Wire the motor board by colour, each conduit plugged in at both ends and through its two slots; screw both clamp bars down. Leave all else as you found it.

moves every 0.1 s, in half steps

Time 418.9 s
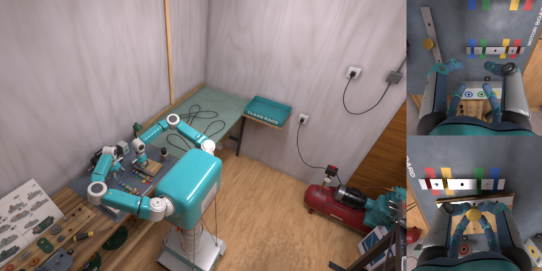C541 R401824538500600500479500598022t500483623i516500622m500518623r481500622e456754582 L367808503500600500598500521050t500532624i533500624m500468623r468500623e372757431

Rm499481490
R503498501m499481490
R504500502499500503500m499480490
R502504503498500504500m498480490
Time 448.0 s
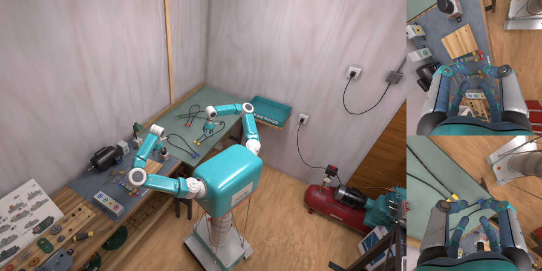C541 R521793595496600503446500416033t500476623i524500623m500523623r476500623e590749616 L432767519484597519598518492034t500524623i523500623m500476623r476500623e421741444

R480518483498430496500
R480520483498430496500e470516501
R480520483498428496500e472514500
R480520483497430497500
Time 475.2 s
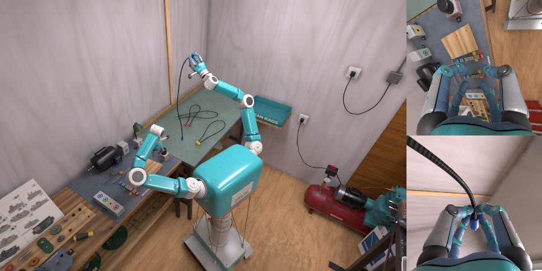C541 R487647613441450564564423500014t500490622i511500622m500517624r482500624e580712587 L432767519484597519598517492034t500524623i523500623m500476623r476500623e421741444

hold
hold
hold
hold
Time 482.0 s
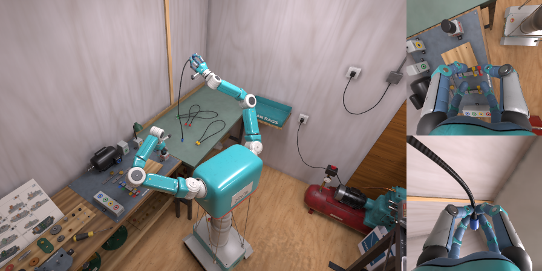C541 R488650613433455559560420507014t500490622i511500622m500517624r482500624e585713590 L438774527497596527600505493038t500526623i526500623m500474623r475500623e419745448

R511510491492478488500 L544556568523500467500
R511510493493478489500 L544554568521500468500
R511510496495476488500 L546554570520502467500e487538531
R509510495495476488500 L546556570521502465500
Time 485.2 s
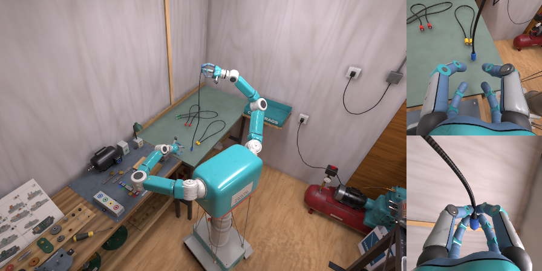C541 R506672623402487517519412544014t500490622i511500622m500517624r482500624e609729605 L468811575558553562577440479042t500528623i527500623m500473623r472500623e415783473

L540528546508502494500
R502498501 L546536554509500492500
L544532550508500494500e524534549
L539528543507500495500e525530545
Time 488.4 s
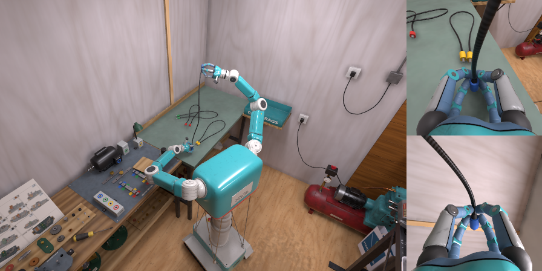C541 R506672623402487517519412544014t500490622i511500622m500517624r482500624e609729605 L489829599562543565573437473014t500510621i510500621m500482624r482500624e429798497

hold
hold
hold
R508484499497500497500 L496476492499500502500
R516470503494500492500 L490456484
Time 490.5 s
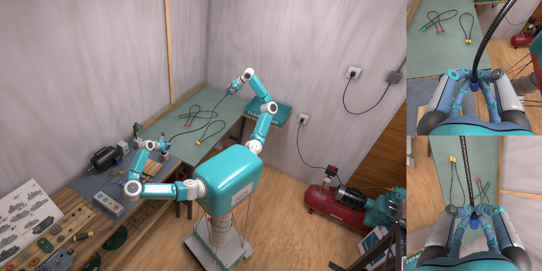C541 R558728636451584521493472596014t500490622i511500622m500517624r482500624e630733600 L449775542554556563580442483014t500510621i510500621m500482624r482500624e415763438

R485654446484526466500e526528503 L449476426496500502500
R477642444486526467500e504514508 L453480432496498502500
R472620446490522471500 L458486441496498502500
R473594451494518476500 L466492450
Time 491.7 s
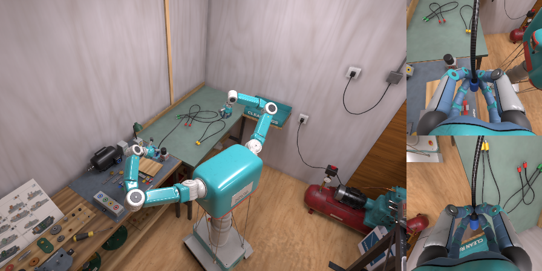C541 R552767620484597519510482598014t500490622i510500622m500517624r482500624e630737603 L436771523552559562581443486014t500510621i510500621m500482624r482500624e422758422

hold
hold
hold
hold
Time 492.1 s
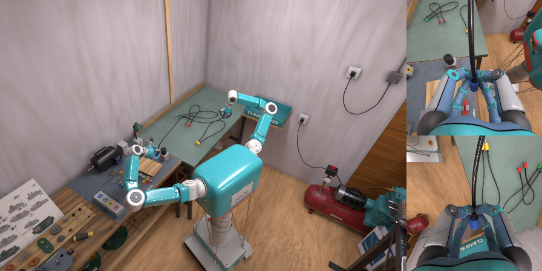C541 R552767620484597519510482598014t500490622i510500621m500517624r482500624e630737603 L436771523552559562581443486014t500510621i510500621m500482624r482500624e422758422

hold
hold
hold
hold
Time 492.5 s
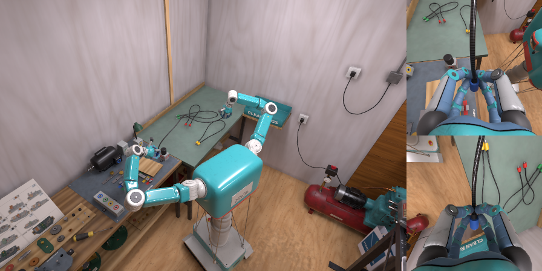C541 R552767620484597519510482598014t500490622i510500621m500517624r482500624e630737603 L436771523552559562581443486014t500510621i510500621m500482624r482500624e422758422

hold
hold
B499500502
B497500509
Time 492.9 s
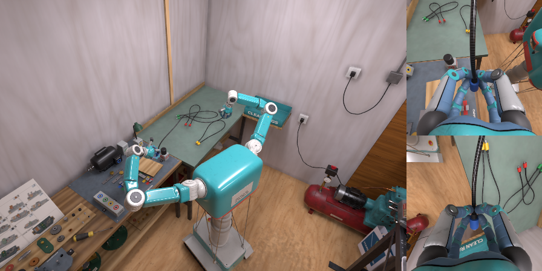C541 R552767620484597519510482598014t500490622i510500621m500517624r482500624e630737602 L436771523552559562581443487014t500510621i510500621m500483624r482500624e422758421

B495500521
R501496496 B492500532
B488501542
L501496496 B486502551
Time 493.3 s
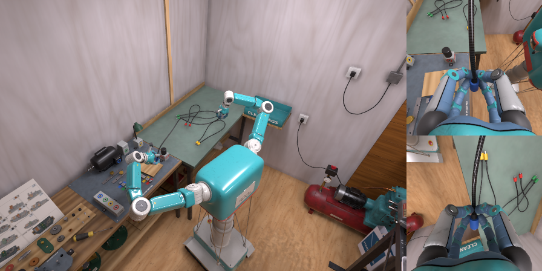C541 R545767617482597518502482598014t500490622i510500621m500517624r482500624e623737606 L436771512547559566582443493014t500510621i510500621m500483624r482500624e431758409

R500498500 B484503561
R497498500 B482504570
B480505581
L500498497i472500479 B479506591
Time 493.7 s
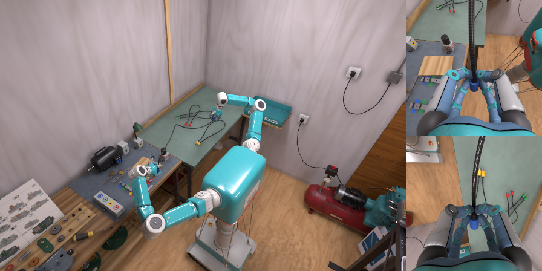C541 R529767609479597514485482597014t500490622i510500621m500517624r482500624e611737612 L442771485534559573582443507014t500510621i509500621m500483624r482500624e451758387

R499498498 B478507599
B477508603
B477510606
R502496499500498500500 L502496499 B478512605
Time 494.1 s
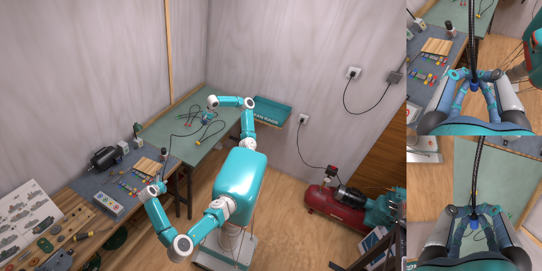C541 R513767598477597510466482592014t500490622i510500621m500517624r482500624e590737616 L451771459520559578579443523014t500510621i509500621m500483624r482500624e483758362

B479513603
R500498500500500500500 B481515599
B483517593
B485518587
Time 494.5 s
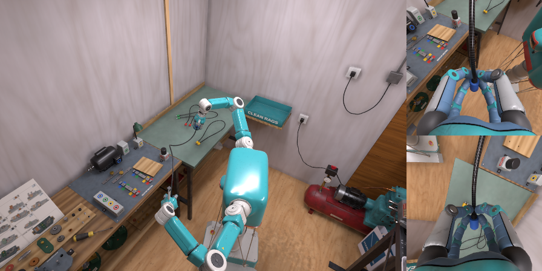C541 R497767581475597504446482582014t500489622i510500621m500517624r482500624e570737616 L469771432501559581572443540014t500510621i509500621m500483624r482500624e518758346

B488520579
R500498502 B492521570
L498498502 B495522560
R500498500 B498523544
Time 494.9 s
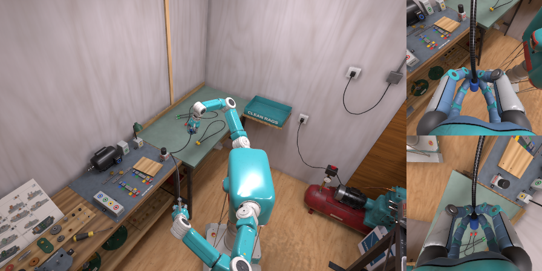C541 R488767569475597501435482574014t500489622i510500621m500517624r482500624e554737614 L480771417490559580565443550014t500510621i509500621m500483624r482500624e543758339

B501524526
R502498502 L498498502
R500498502
L502496502
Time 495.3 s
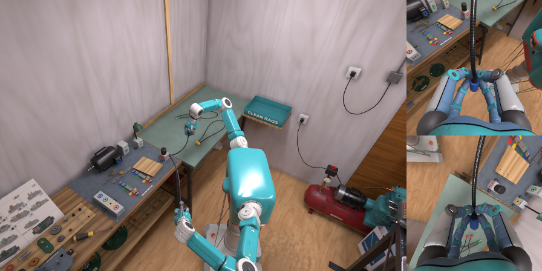C541 R484767566475597500432482571014t500489622i510500621m500517624r482500624e548737613 L482771414487559580563443552014t500510621i509500621m500483624r482500624e550758337

hold
R502498500500502500500
R500498500
hold
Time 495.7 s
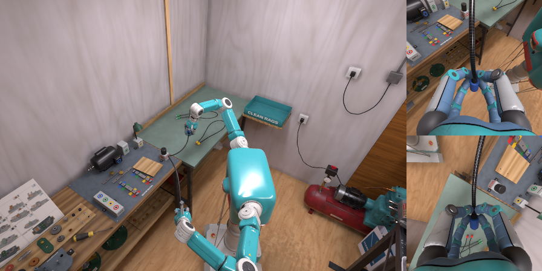C541 R484767566475597500433482572014t500489622i510500621m500517624r482500624e548737613 L482771414487559580563443552014t500510621i509500621m500483624r482500624e550758338

hold
hold
B500500500
hold
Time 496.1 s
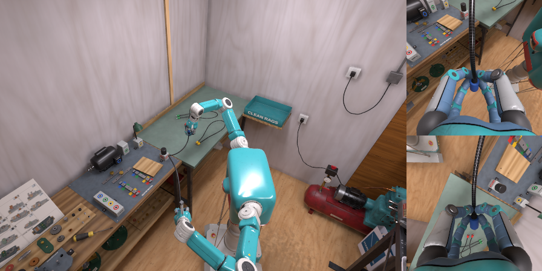C541 R485767566475597500433482572014t500489622i510500621m500517624r482500624e549737613 L482771415488559580563443552014t500510621i509500621m500483624r482500624e549758338

hold
hold
hold
hold
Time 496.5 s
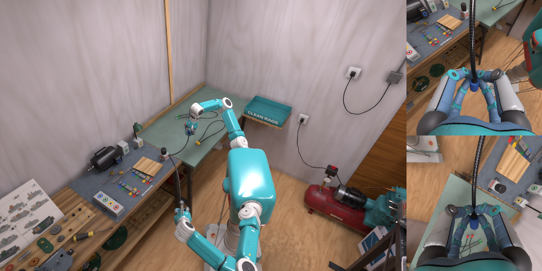C541 R485767566475597500433482572014t500489622i510500621m500517624r482500624e549737613 L482771415488559580563443552014t500510621i509500621m500483624r482500624e549758338

hold
hold
hold
hold
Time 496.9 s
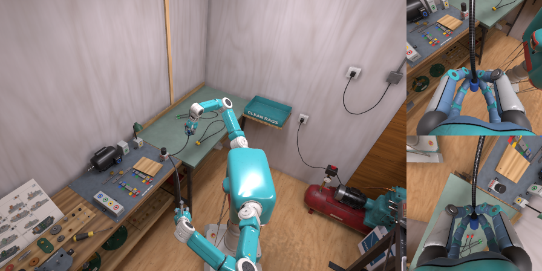C541 R485767566475597500433482572014t500489622i510500621m500517624r482500624e548737613 L482771415488559580563443552014t500510621i509500621m500483624r482500624e549758338

hold
hold
B507500504
B520500511
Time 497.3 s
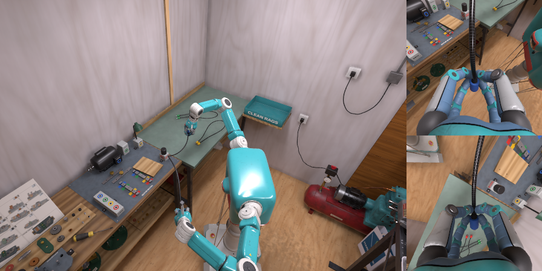C541 R482767565474597500432482571014t500489622i510500621m500517624r482500624e546737613 L481770413486559579563443553014t500510621i509500621m500483624r482500624e549758337

B534500516
B545500518
B551499522
B549500522
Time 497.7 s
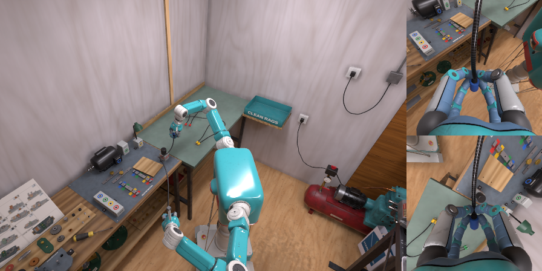C541 R455767557475597498427482566014t500490622i510500621m500517624r482500624e519737610 L464771406481559578559443557014t500510621i509500621m500483624r482500624e540758335

B542500520
B529501511
B514502500
hold
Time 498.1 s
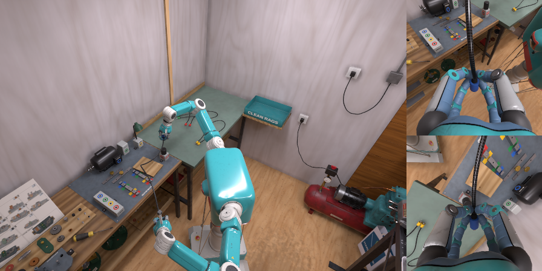C541 R442767553475597497425483563014t500490622i510500621m500517624r482500624e500737607 L457771402478559578557443559014t500510621i509500621m500483624r482500624e534758334

hold
hold
hold
hold
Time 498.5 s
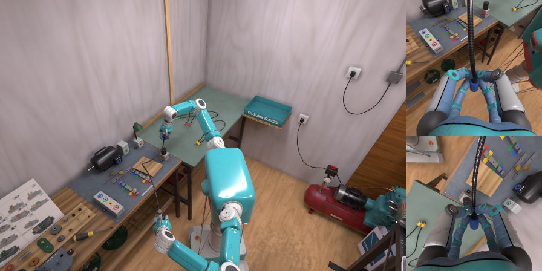C541 R442767553475597498425482564014t500490622i510500621m500517624r482500624e500737607 L457771402479559578557443559014t500510621i509500621m500483624r482500624e533758334

hold
hold
hold
hold
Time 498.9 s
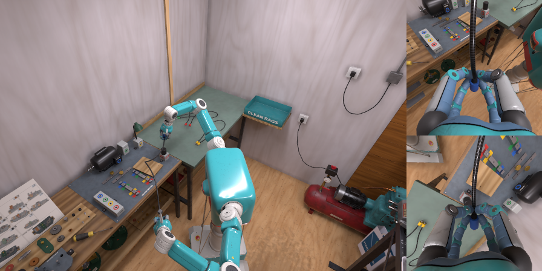C541 R443767553475597498425482564014t500490622i510500621m500517624r482500624e501737607 L457771402479559578557443559014t500510621i509500621m500483624r482500624e533758334

B500500500
hold
hold
hold
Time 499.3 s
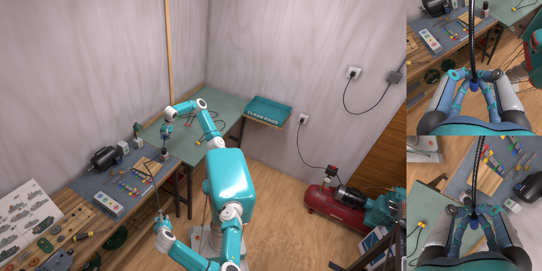C541 R443767553475597498425482564014t500490622i510500621m500517624r482500624e501737607 L457771402478559578557443559014t500510621i509500621m500483624r482500624e533758334

hold
hold
hold
hold
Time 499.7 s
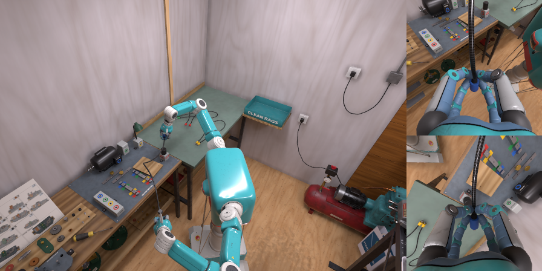C541 R443767553475597498425482564014t500490622i510500621m500517624r482500624e501737607 L457771402478559578557443559014t500510621i509500621m500483624r482500624e533758334

B501500499
B503500497
B505500494
B506500491
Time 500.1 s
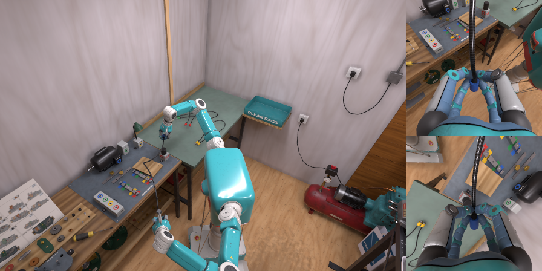C541 R441767554475597498425482564014t500490622i510500621m500517624r482500624e500737607 L455771403479559578557443559014t500510621i509500621m500483624r482500624e532758334

B507500488
B508499487
B508499485
B509498485
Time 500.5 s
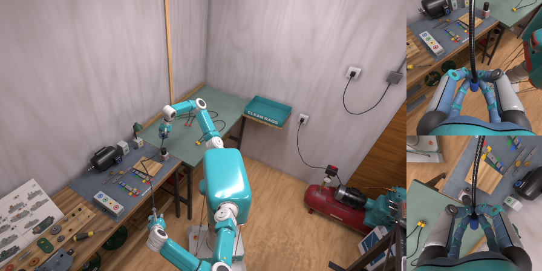C541 R440767556475597498427482566014t500490622i510500621m500517624r482500624e500737608 L449771405481559578559443557014t500510621i509500621m500483624r482500624e524758333

B510498485
B510497485
B510497486
B510496489
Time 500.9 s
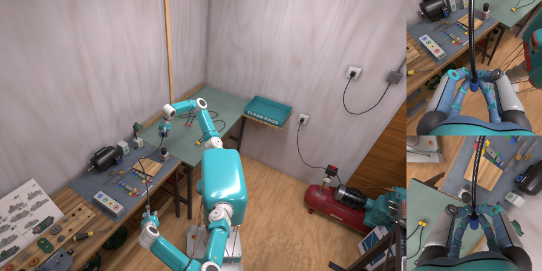C541 R439767560475597499430482569014t500490622i510500621m500517624r482500624e502737609 L442771408485559579562443555014t500510621i509500621m500483624r482500624e514758334

B510495490
B509495492
B508494495
B506494497
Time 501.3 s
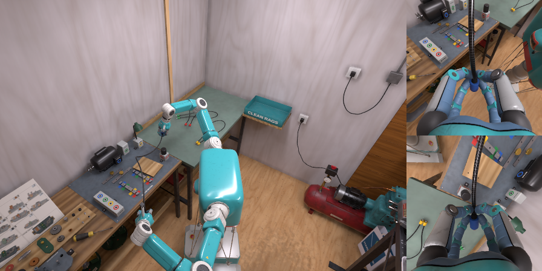C541 R438767563475597500433482572014t500490622i510500621m500517624r482500624e502737610 L436771411487559580563443552014t500510621i509500621m500483624r482500624e505758334

B505494498
B504493498
hold
B500493500
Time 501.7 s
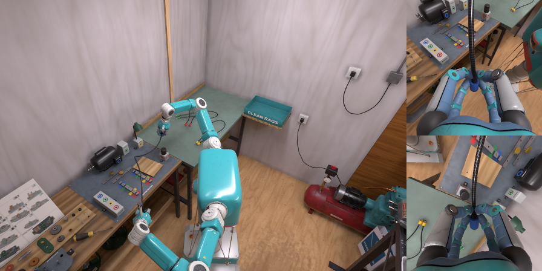C541 R437767563475597500433482572014t500490622i510500621m500517624r482500624e501737610 L434771412488559580563443552014t500510621i509500621m500483624r482500624e502758335

B500493499
B501493497
B502493495
B503493493
